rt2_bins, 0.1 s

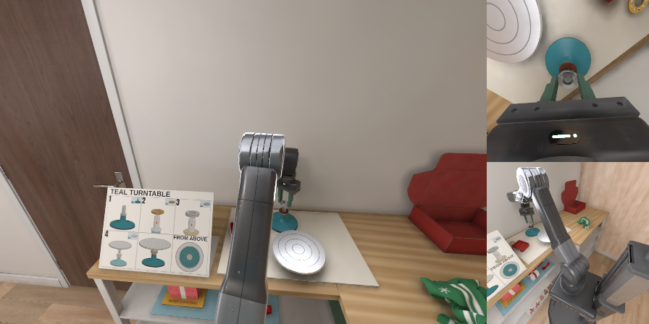R 619 -269 1033, 0 0 -100, 76 65 0, 39. Base. Camera -75 -10 1554, 91 -9 -41, -10 -100 0

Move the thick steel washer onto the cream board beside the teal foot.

0 125 141 134 128 128 128 188 128 128 128
